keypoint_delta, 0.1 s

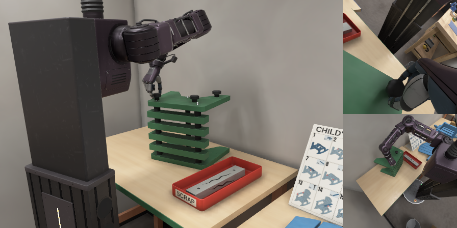R -75 243 1264, 17 97 19, -64 26 -72, 20, tips 12 16 105, 12 62 106, 5 37 62, -8 34 55, -18 32 50. Base. Camera 1290, -1 26 97, 100 4 0

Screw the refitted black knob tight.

R492500512512505458518497498t501505499i501494499m500500499r500500499l501500500
